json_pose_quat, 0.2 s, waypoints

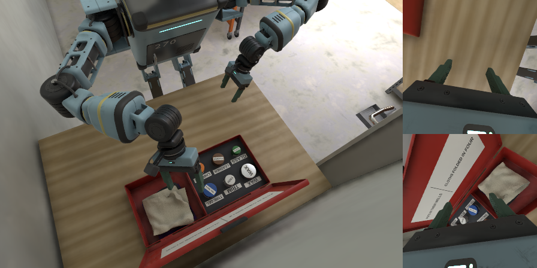R 694 -226 1054, 58 -1 -82, -53 -76 -37, 86. L 377 121 919, 8 -34 -94, -100 -3 -7, 80. Base. Camera 838 -279 1690, -38 24 -89, 44 90 5
{"right": {"position": [0.694, -0.226, 1.054], "rotation": [0.101, -0.893, 0.332, -0.287], "gripper": 0.086}, "left": {"position": [0.377, 0.121, 0.919], "rotation": [0.093, 0.702, -0.690, 0.149], "gripper": 0.080}, "base": [0.000, 0.000, 0.000]}

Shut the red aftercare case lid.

{"right": {"position": [0.702, -0.215, 1.073], "rotation": [0.086, -0.900, 0.274, -0.329], "gripper": 0.090}, "left": {"position": [0.377, 0.121, 0.920], "rotation": [0.086, 0.702, -0.691, 0.151]}}
